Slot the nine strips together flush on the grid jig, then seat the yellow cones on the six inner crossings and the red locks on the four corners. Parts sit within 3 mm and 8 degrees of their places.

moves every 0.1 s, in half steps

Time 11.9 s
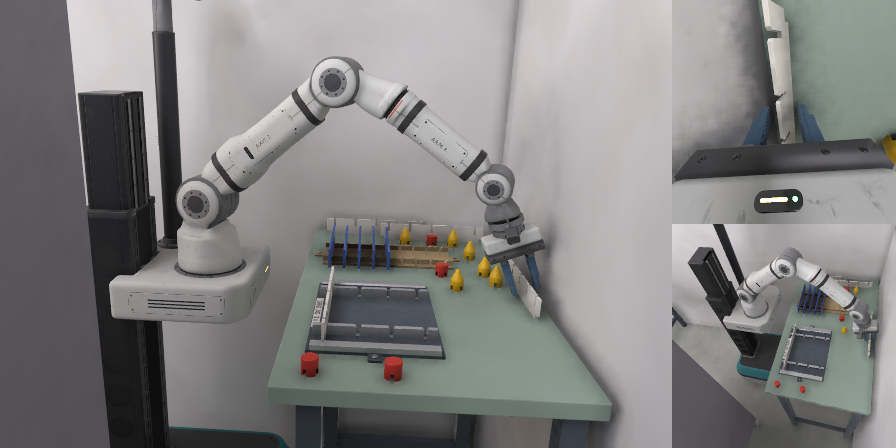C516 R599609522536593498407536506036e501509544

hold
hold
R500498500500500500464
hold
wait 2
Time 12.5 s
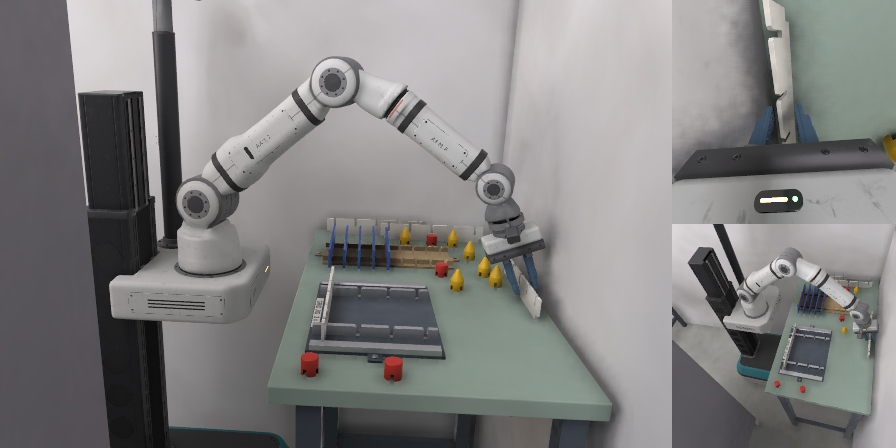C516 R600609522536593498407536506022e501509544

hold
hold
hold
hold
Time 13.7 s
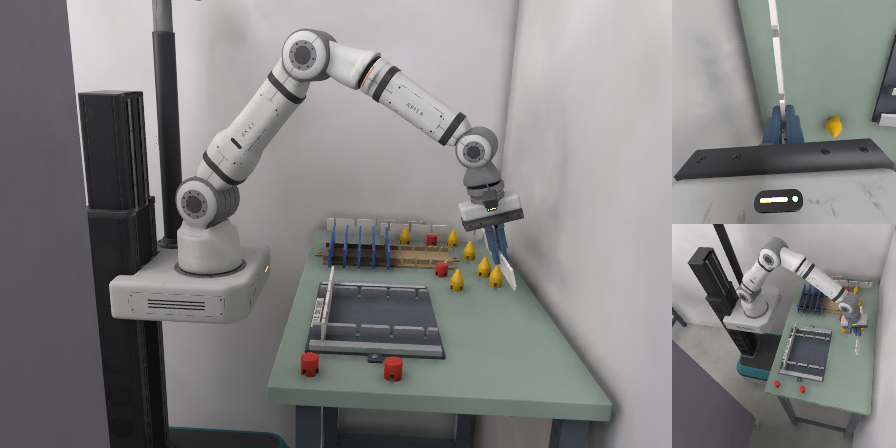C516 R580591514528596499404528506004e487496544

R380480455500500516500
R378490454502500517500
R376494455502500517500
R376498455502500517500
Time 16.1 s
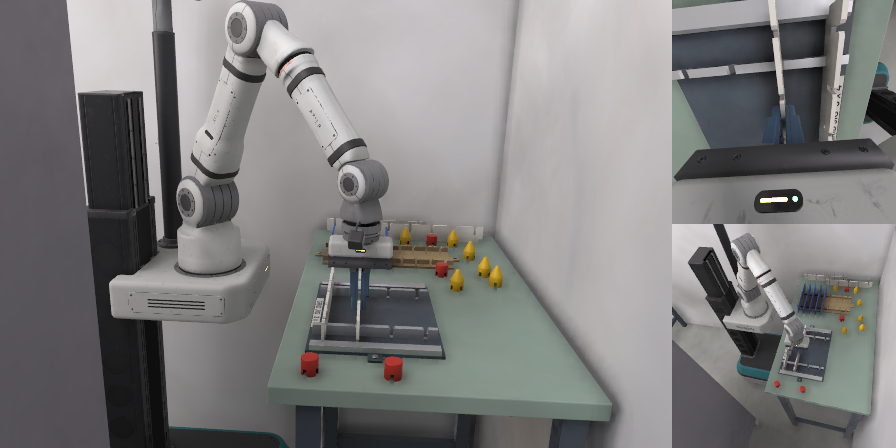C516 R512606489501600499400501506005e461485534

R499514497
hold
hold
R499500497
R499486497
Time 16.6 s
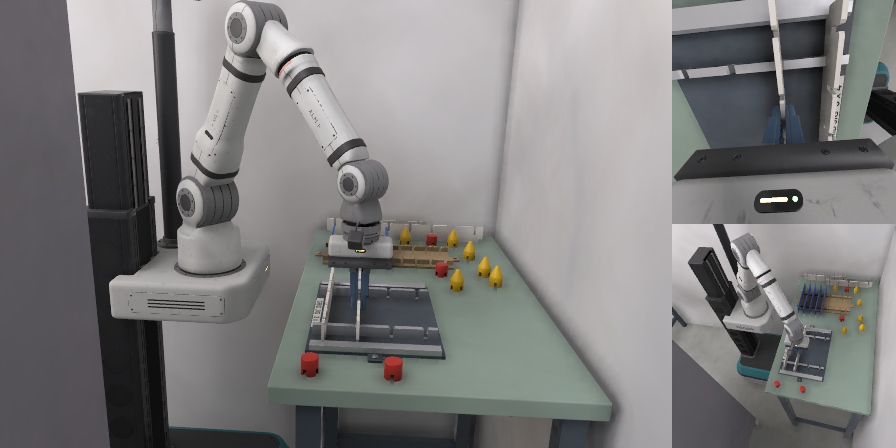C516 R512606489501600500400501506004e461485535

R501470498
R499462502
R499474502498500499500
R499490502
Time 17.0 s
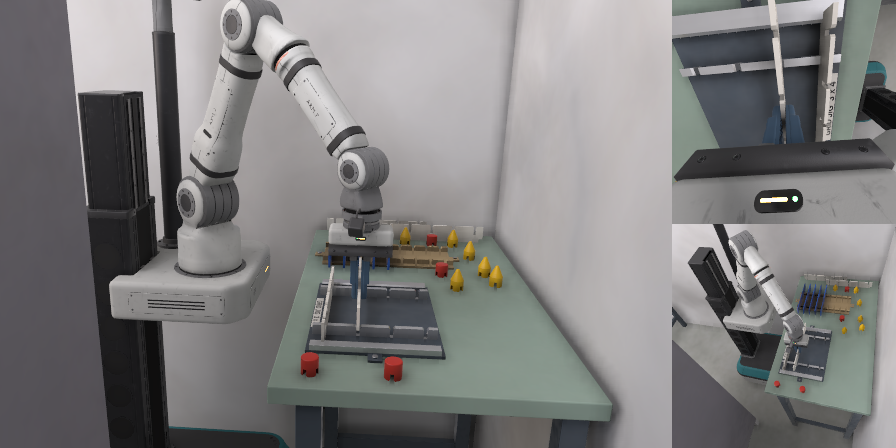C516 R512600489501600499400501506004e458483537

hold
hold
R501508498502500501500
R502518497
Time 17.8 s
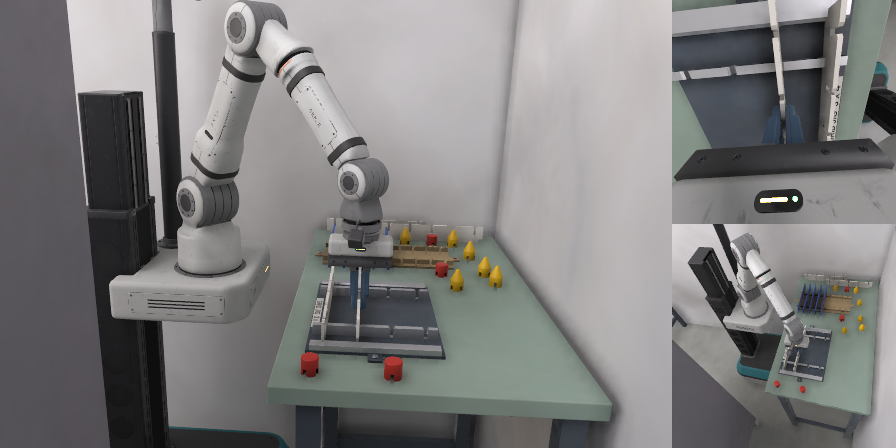C516 R512606489501600500400501506005e461485535

R500518500
hold
hold
R499502497
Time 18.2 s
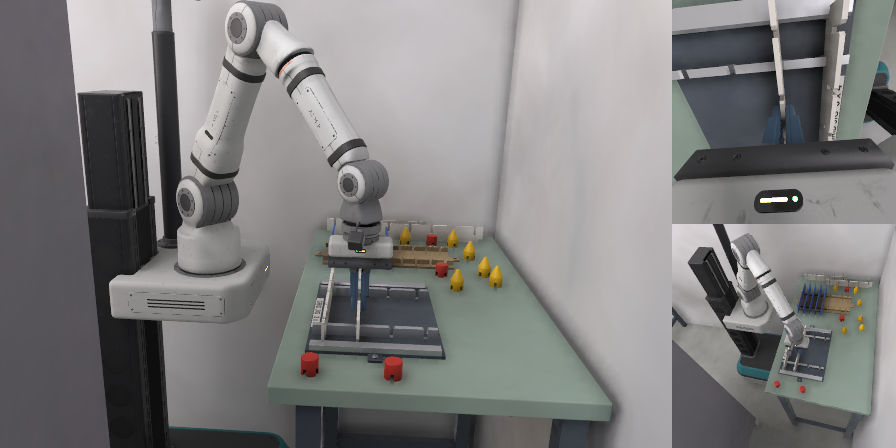C516 R512606489501600500400501506004e461485534

R499488497
R499472497
R499464502501500498500
R501474503
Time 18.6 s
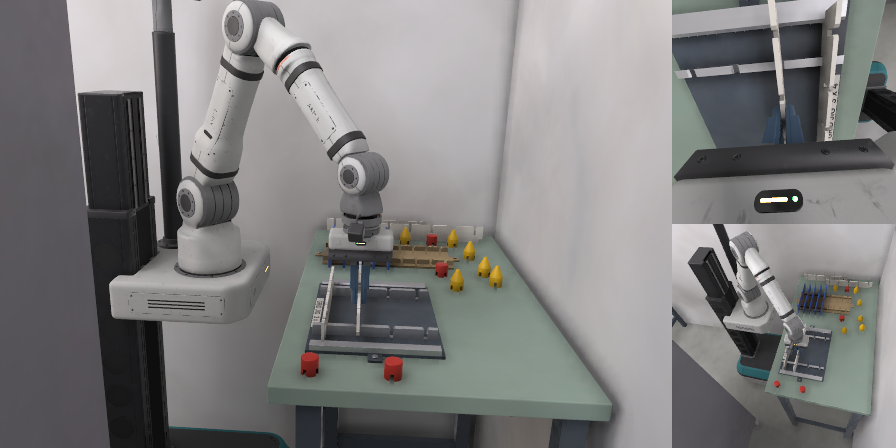C516 R512602489501600500400501506004e459484536

hold
hold
hold
R499506497499500502500
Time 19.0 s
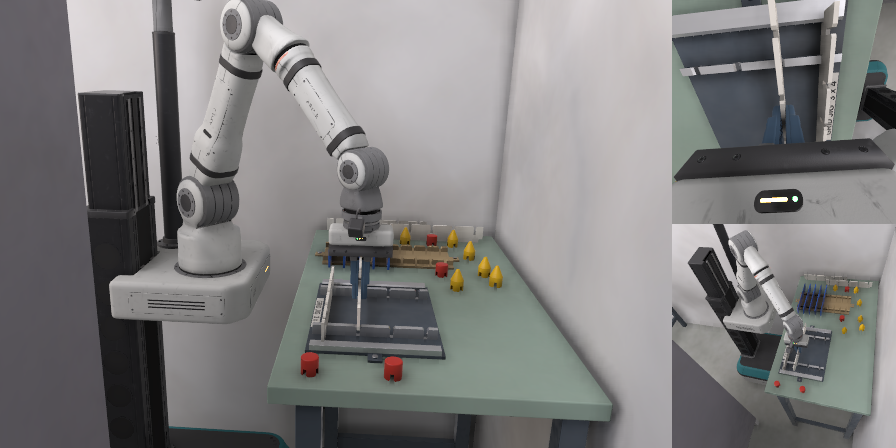C516 R512601489501600500400501506004e458483537

R499516497
R501524498
R500526500
R500526500
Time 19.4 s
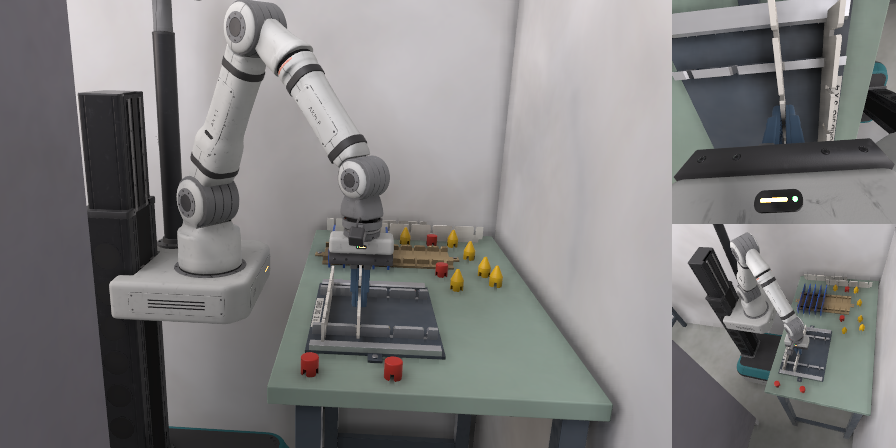C516 R512605488500600500400500506004e461485535

R500524500
R498518499
hold
hold
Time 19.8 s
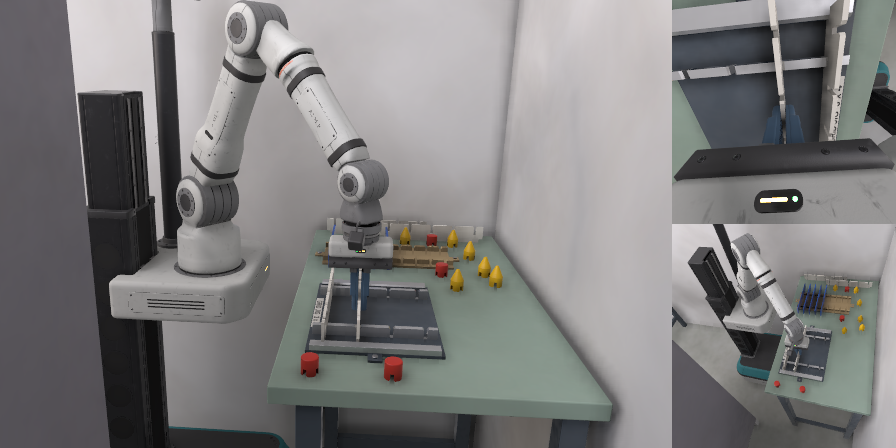C516 R512606489501600500400501506004e461485534

R499504497
R499490497
R498474499
R499464502501500498500
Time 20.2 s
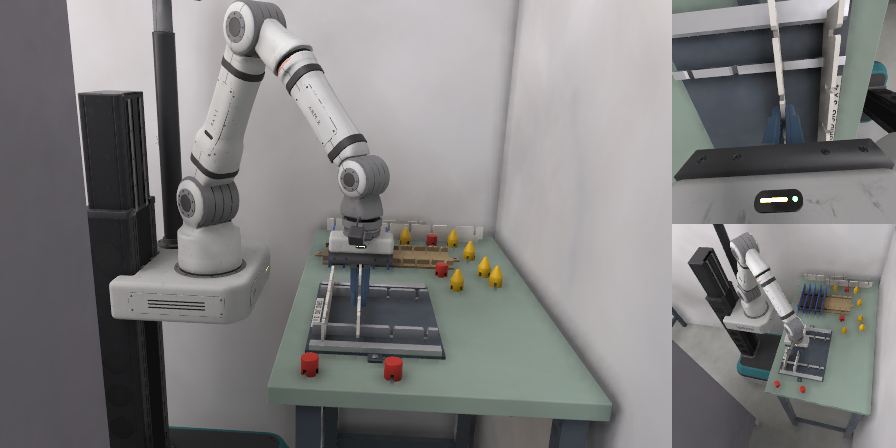C516 R512603488501600500400501506004e460485535

R501474503
hold
hold
R500498500
R500500500
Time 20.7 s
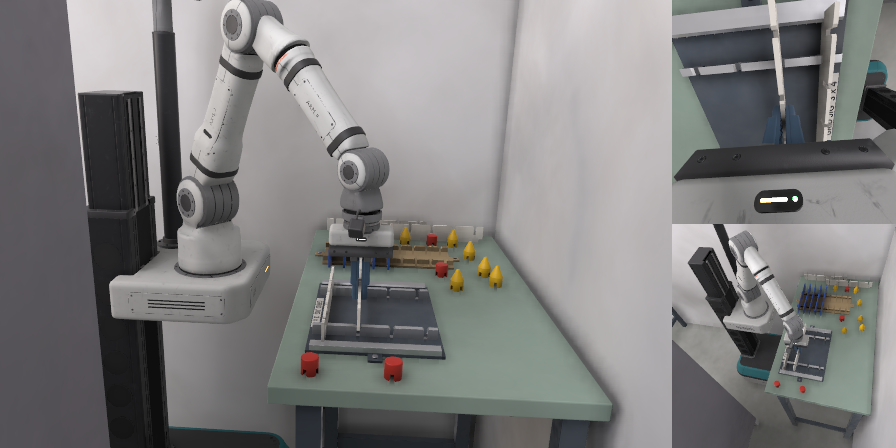C516 R512601489501600500400501506004e459484537

R499506497499500502500
R499516497
R498522499499500502500
R500526500
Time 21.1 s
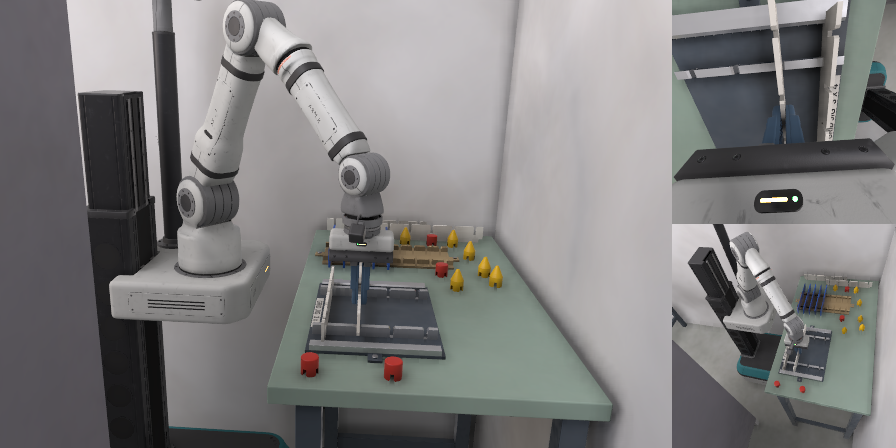C516 R512604488500600500400500506004e460484535

R500526500
R500524500
R499520502
hold
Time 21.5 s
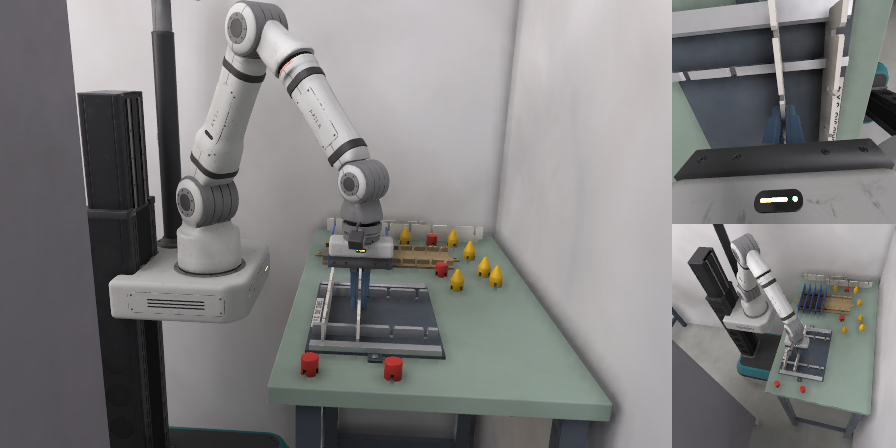C516 R512606488500600500400500506004e461485534

hold
R500506500
R500492500
R500476500500500500500
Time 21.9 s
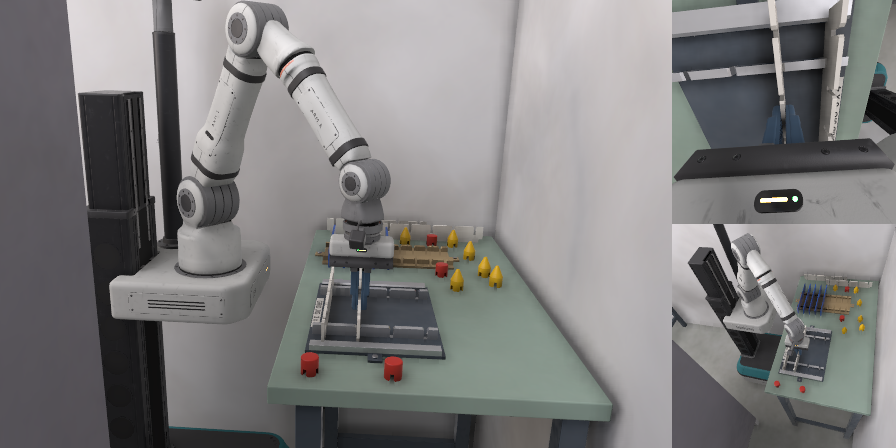C516 R512605488500600500400500506004e461485535

R500464500
R499472502
hold
hold
hold
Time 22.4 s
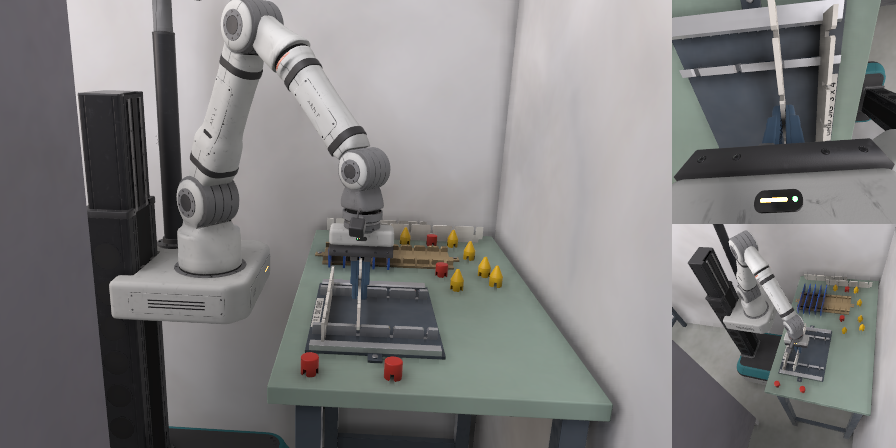C516 R512601488500600499400500506004e459484537

R499506502
R499514502
R501520503502500501500
R501520503
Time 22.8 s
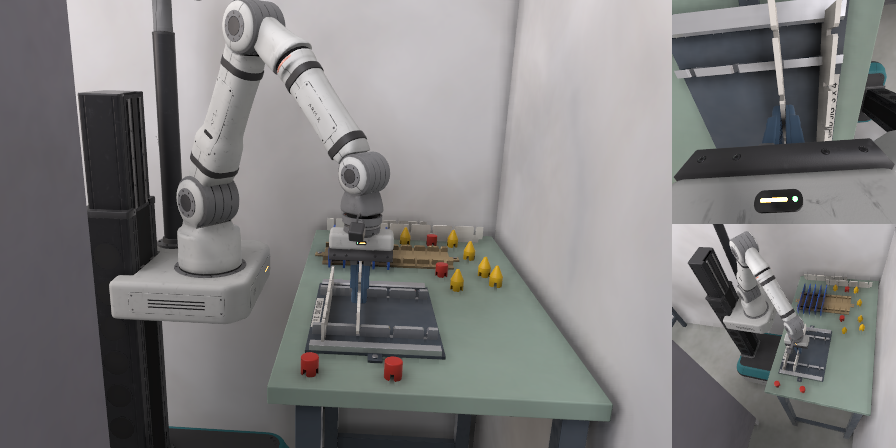C516 R512603489500600500400500506004e460484536

R499520502
R497518501
R500512500
hold
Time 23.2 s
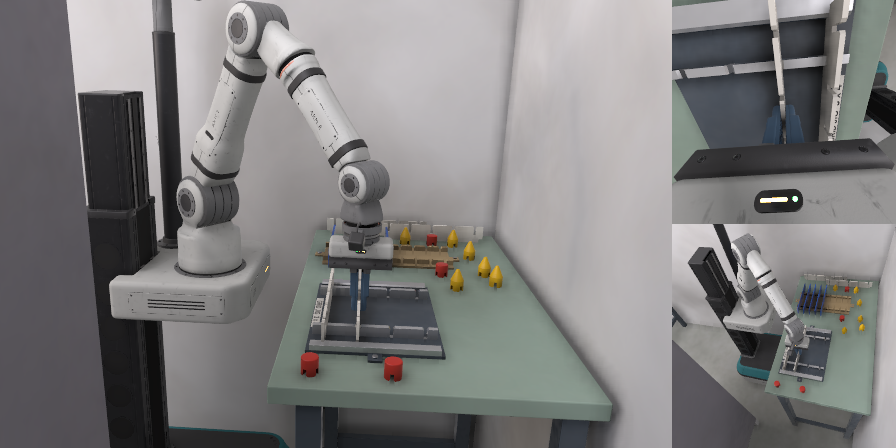C516 R512607489500600501400500506004e462485534

hold
hold
R498500499496500500521
hold
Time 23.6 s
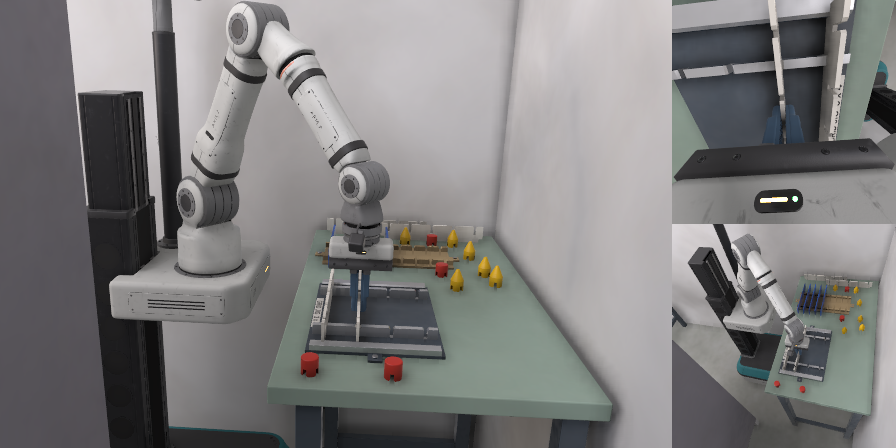C516 R512607489500600501400500506008e462485534

hold
hold
R501500498500500500500
hold
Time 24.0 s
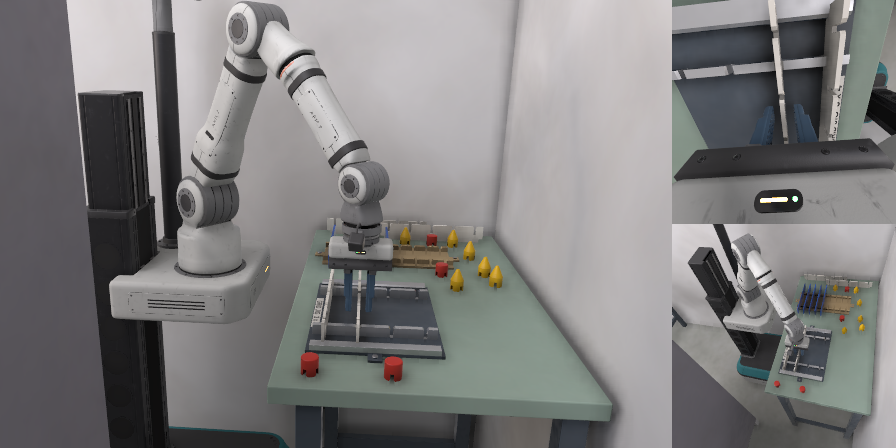C516 R512607489500600500400500506025e462485534

R500496500
R501482503
R503464506
R513448526
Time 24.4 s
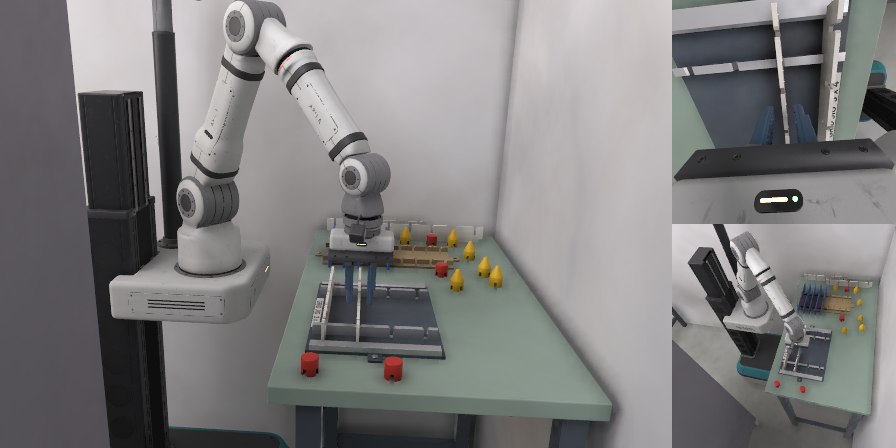C516 R512603489500600500400500506025e460484536

R525442552500498500500
R539450583500492500500
R549464605500484500500
R556480618500470500500
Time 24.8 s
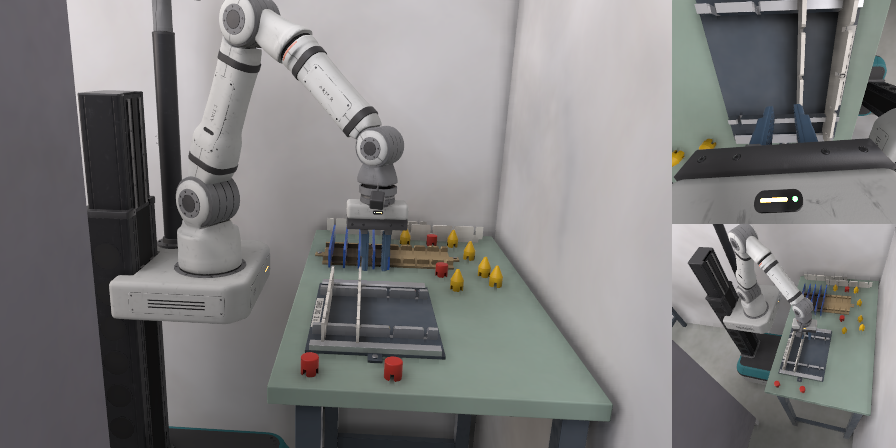C516 R521593508500600499400500498025e456481546

R556490621502458501500
R559498620502450501500
R559500620503448499500
R558502622501448498500
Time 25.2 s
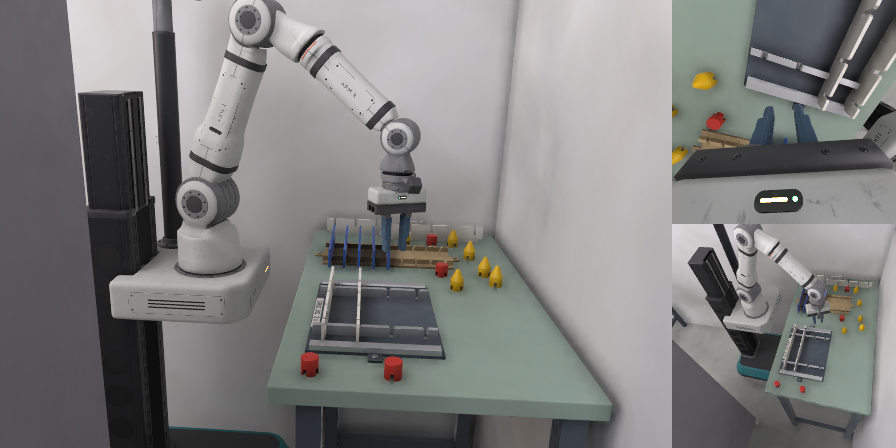C516 R533592533500600500407500463025e459480554

R556502621501448498500
R558502622503446499500
R559500620502446501500
R559502620500448500500
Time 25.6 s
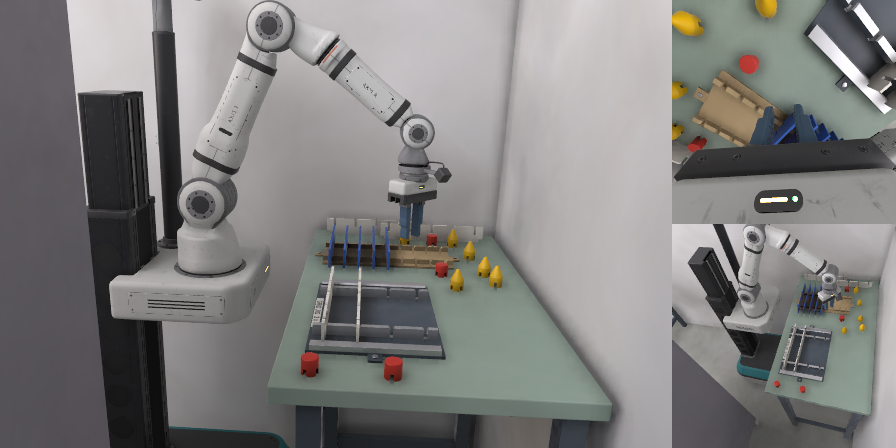C516 R544592559499600499427499432025e466482561

R558502622501448498500
R558500622503448499500
R558500622502446501500
R559502620502446501500
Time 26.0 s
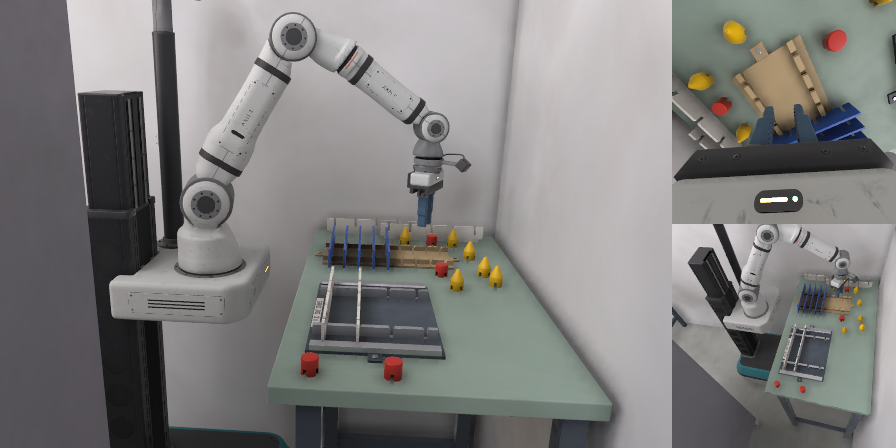C516 R555592581500600499453499412025e475487571

R558502622501448498500
R557502619501452498500
R556504618503458499500
R551514606502472501500
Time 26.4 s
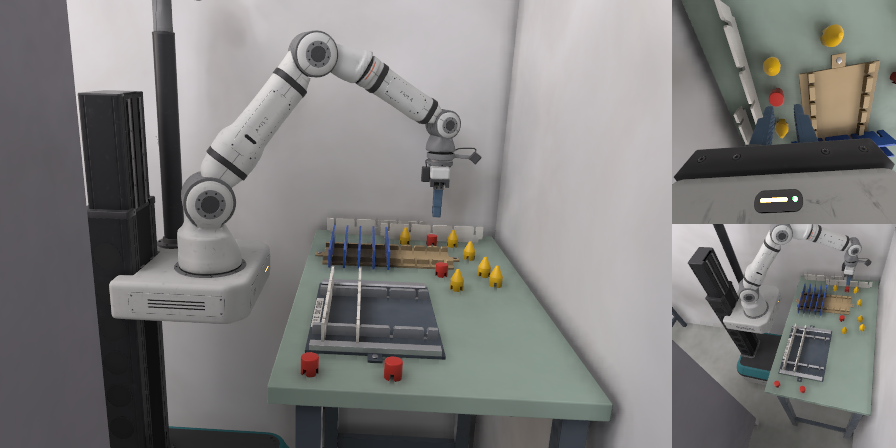C516 R568592609500600500489500401025e486495582

R542522590503484499500
R528528558
R515528530
R504518509
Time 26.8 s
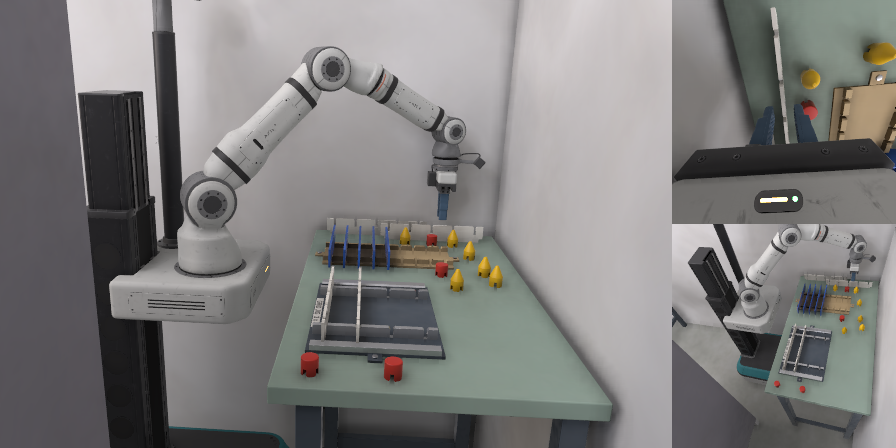C516 R573598620500600501494501400025e493503589

R501506503500500500500
hold
hold
R503522499
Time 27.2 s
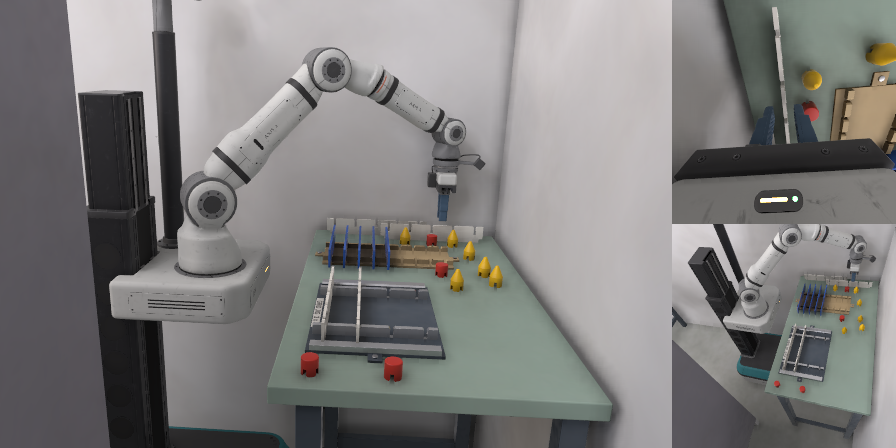C516 R573598620500600501494501400025e494503589

R505544499
R505556499
R503548499
R500528500
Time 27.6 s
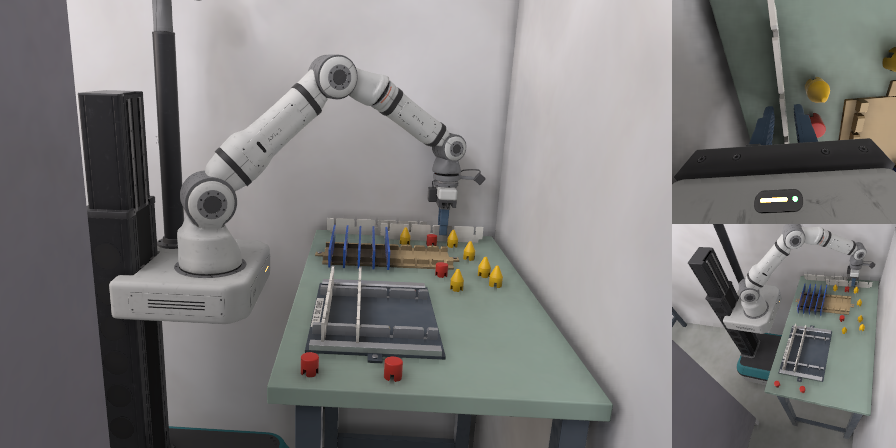C516 R574609620500600500494500400025e497507590

hold
hold
hold
R500500500500498500500
R500500500500498500475
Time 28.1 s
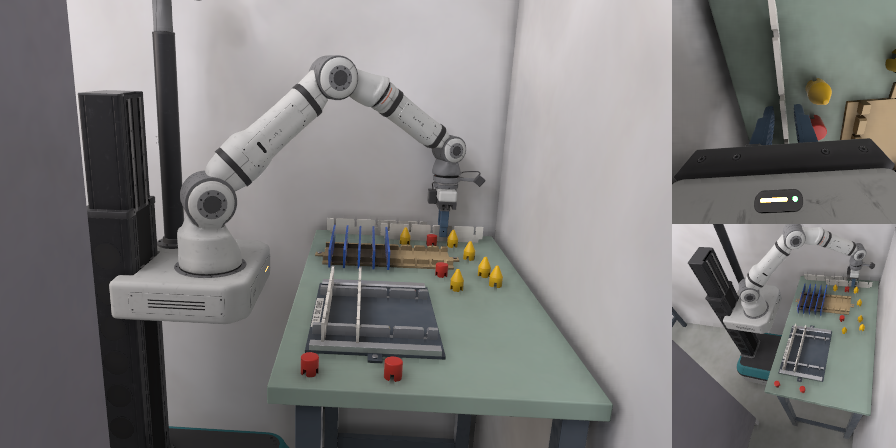C516 R574609620500600500494500400025e498507591

hold
hold
hold
hold
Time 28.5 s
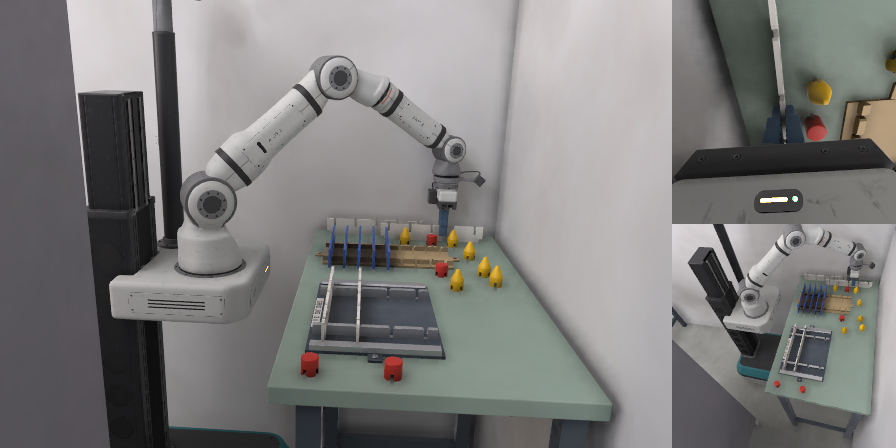C516 R574609620500600500495500400005e498507591

hold
R500496500
R498482499
R499462495
R491436476
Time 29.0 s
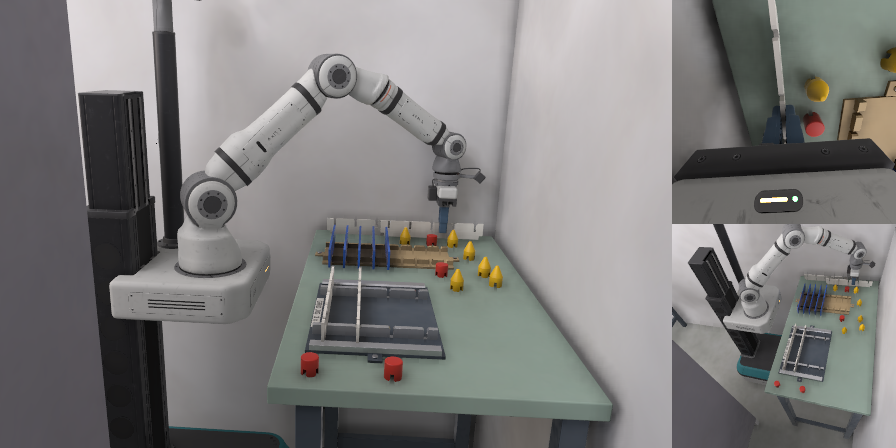C516 R574606620500600500495500400005e496506590

R481420454500498500500
R468422423500488500500
R459436400500476500500
R454454385500462500500
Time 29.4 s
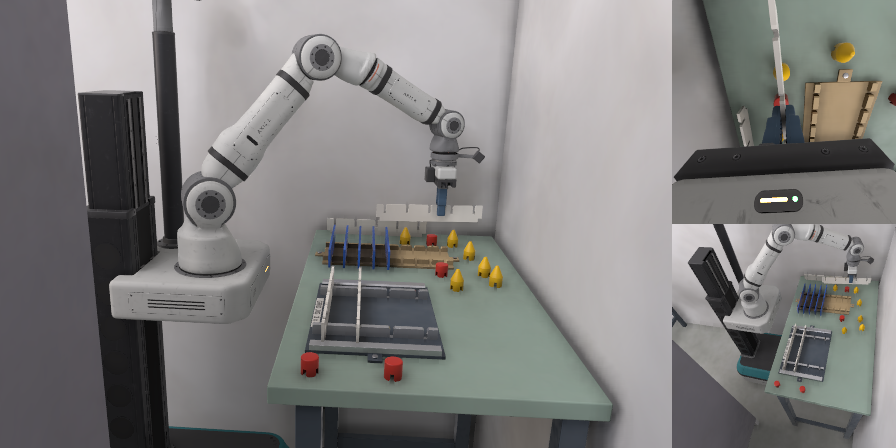C516 R569592608500600501500501400005e486495581

R451466378499450502500
R448478375499444502500
R449486373497442501500
R448492372497442501500
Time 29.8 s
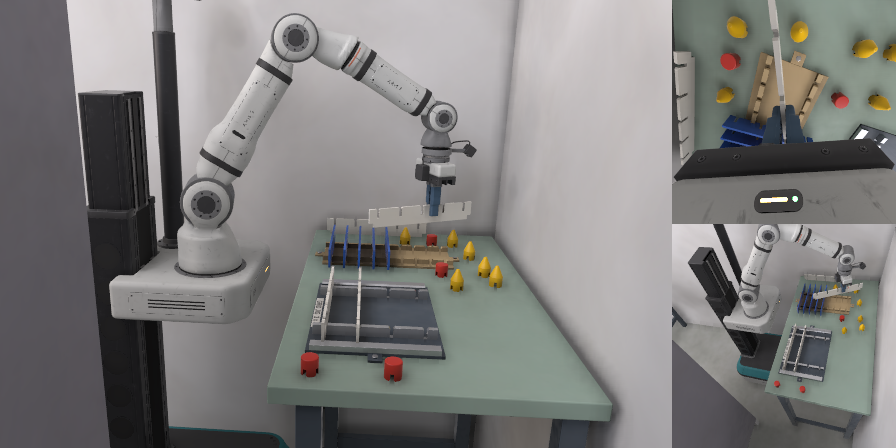C516 R558585579500600501540501408005e475487569

R447496374497444501500
R447498374499444502500
R449500373499442502500
R449500373499442502500
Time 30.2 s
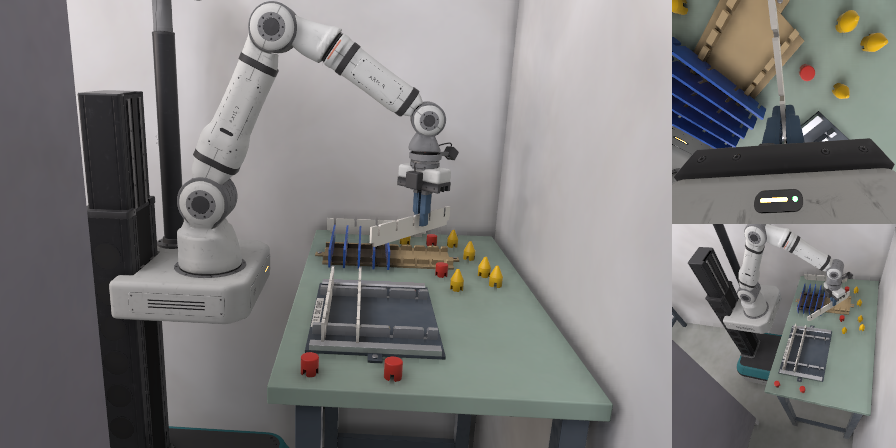C516 R547585553500600501574501432005e466482561

R449502373498442499500
R448504372498444499500
R448508372497444501500
R451518374499446502500
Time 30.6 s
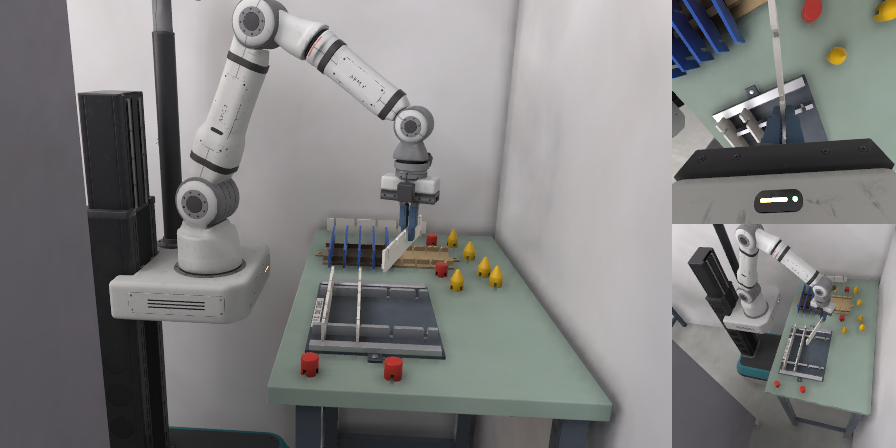C516 R537586527500600501594500467005e461481553

R452530379499450502500
R458546397497464501500
R466558420497480501500
R480554451
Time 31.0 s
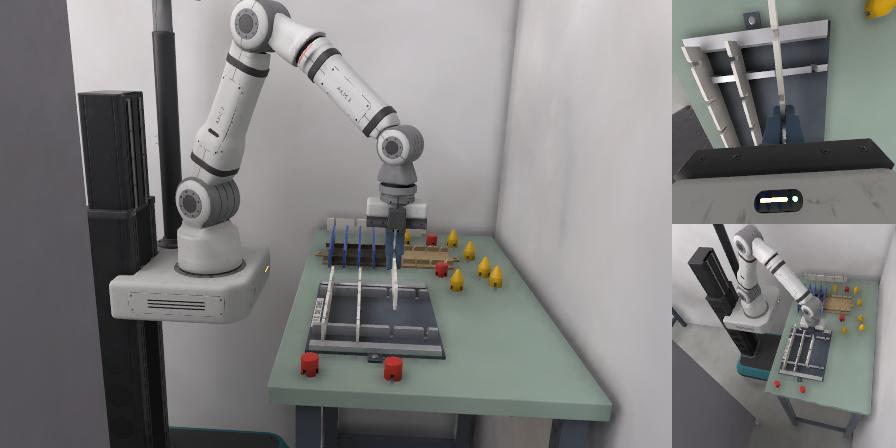C516 R528594506500600500600500493005e463483544

R493544477500498500500
R499524495
hold
hold
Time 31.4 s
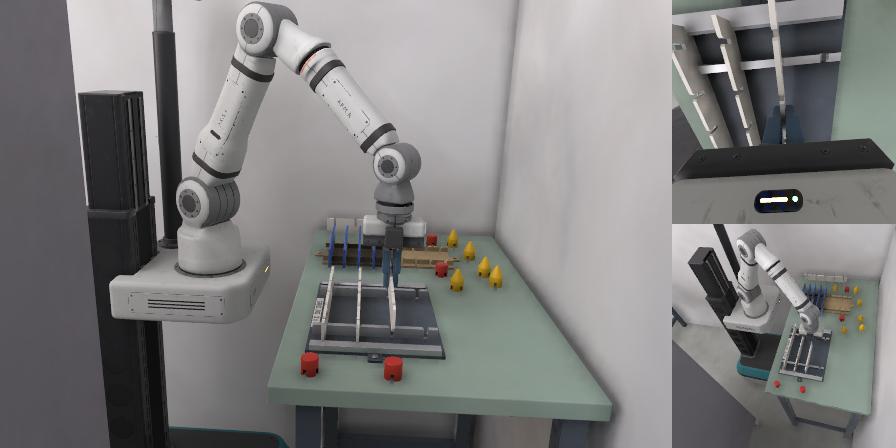C516 R527600503500600500600500494005e465485541

R500508500
R500516500
R500524500498498499500
R500526500
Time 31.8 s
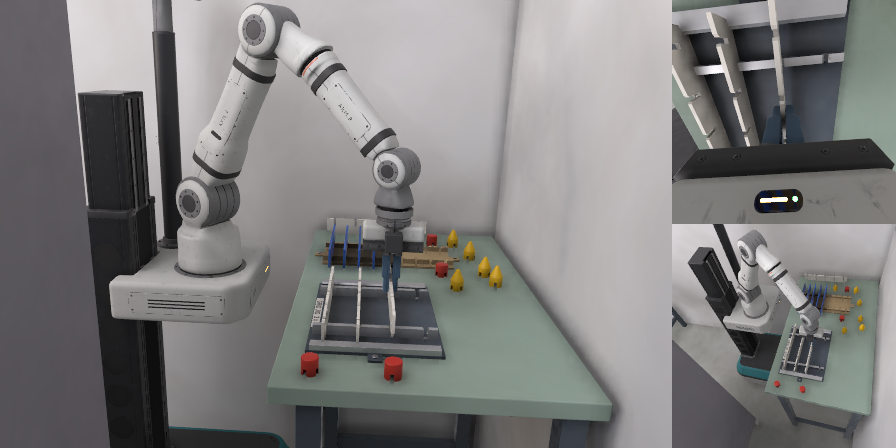C516 R527603502500600500600500494005e467486540

R500526500
R500524500
R500514500
hold
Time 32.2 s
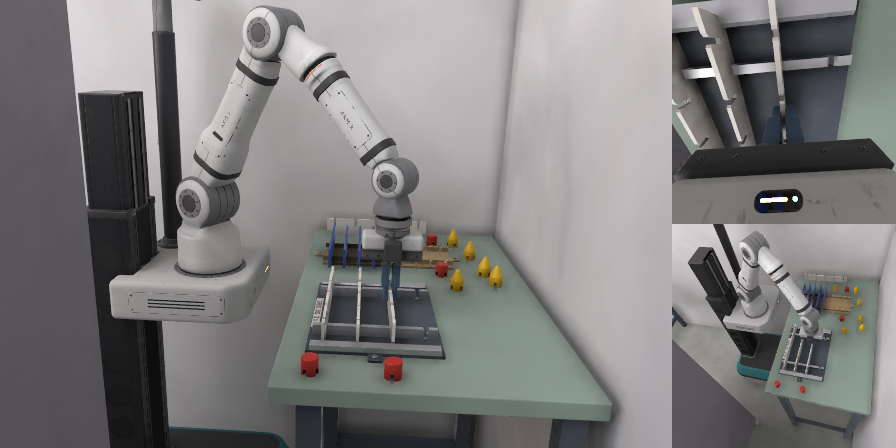C516 R527608503500600499600500495005e469487539

hold
hold
R500502500499500502524
hold
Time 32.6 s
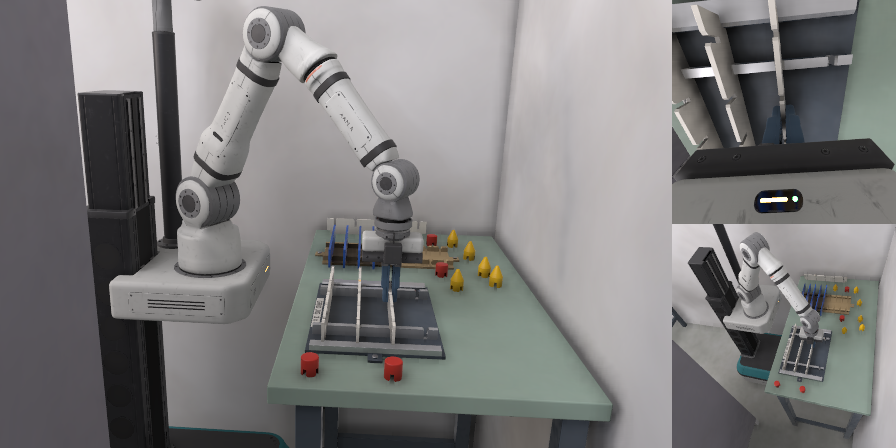C516 R527608503500600501600500495005e469487539

hold
R500500500498500499500
hold
hold
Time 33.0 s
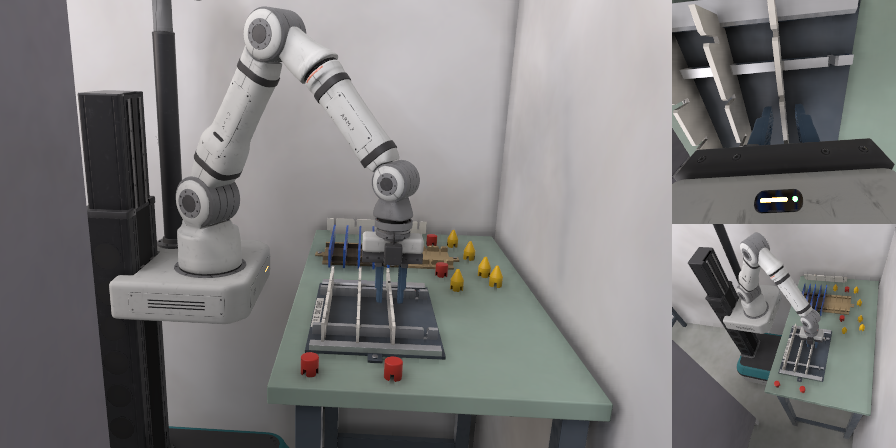C516 R527608503500600500600500494029e469487539

R500496500
R500482500
R500466504500502500500
R502452524503510499500
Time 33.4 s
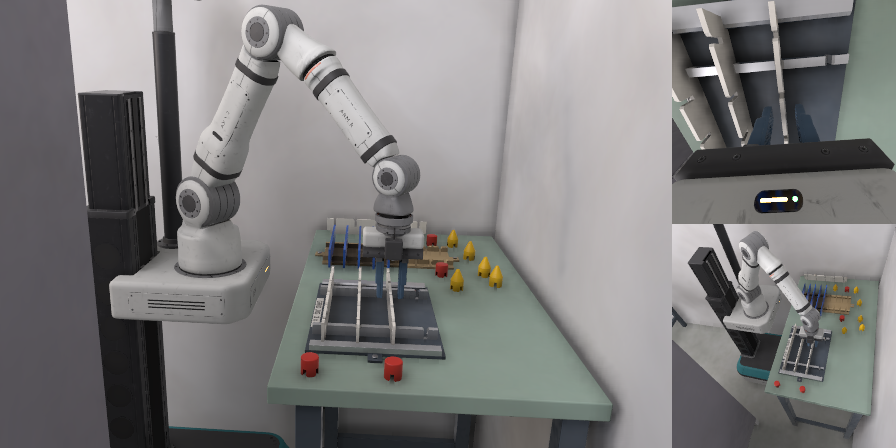C516 R527605503500600500600500494029e467486540

R505444551504518500500
R507450583506530501500
R508462609509540501500
R511478624512548503500
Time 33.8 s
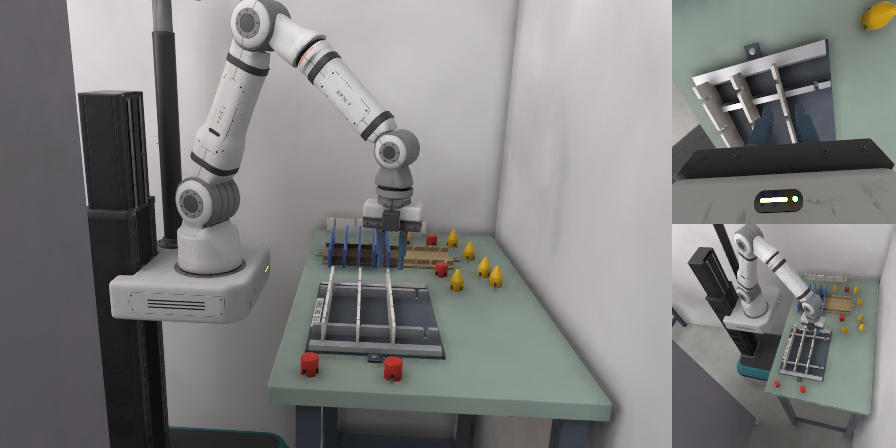C516 R528595519500600504597501474029e461482549

R510486629514552504500
R512496630514552504500
R511498632514552504500
R511500632515552506500
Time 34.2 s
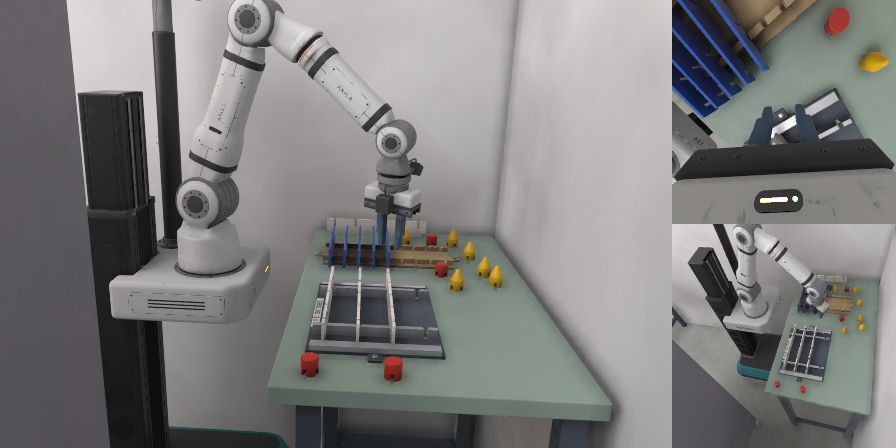C516 R530593542501599512583506445029e458480557

R511498632514552508500
R511500632514552508500
R511500632516552509500
R509500631515550511500
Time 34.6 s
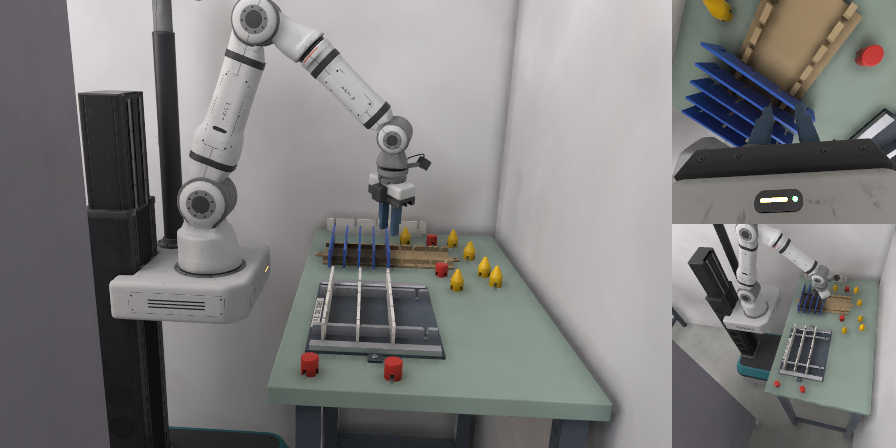C516 R532593573501598522553518417029e458479563

R512500630515550511500
R511500632515550514500
R511500632515550514500
R512502630514546513500
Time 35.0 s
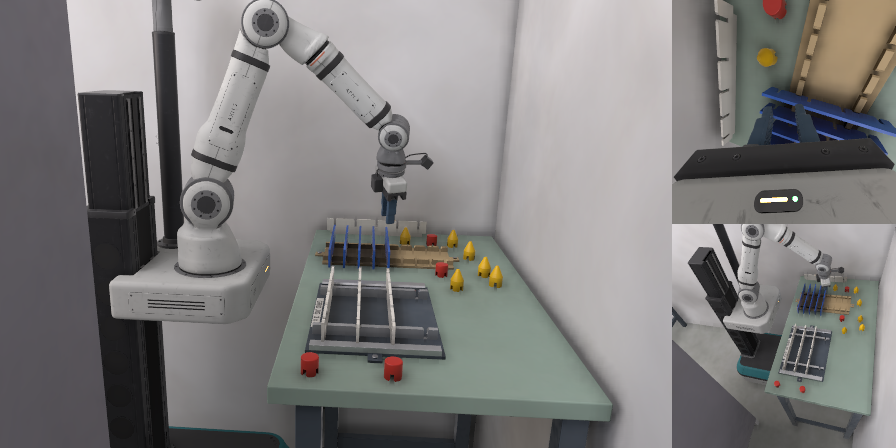C516 R534593600501595530519529406029e461481570

R511504627512540512500
R510512613511528509500
R511520592507516504500
R507528560503506502500
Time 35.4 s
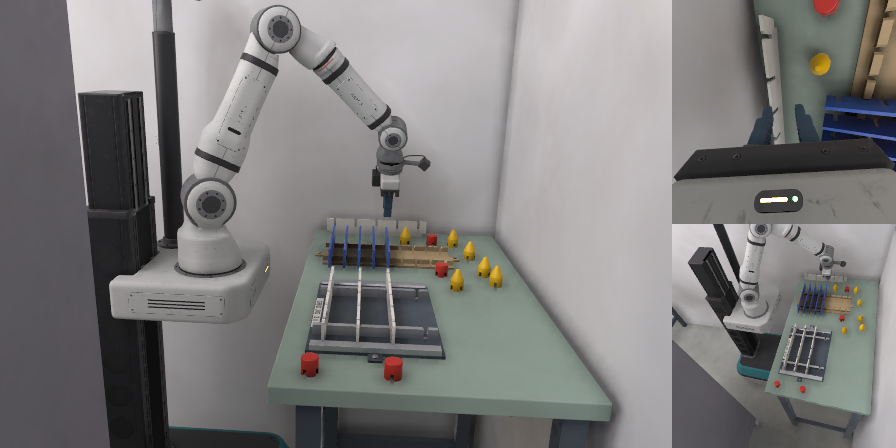C516 R536594621502593535497535407029e466483578

R502528532
R501518510
hold
hold
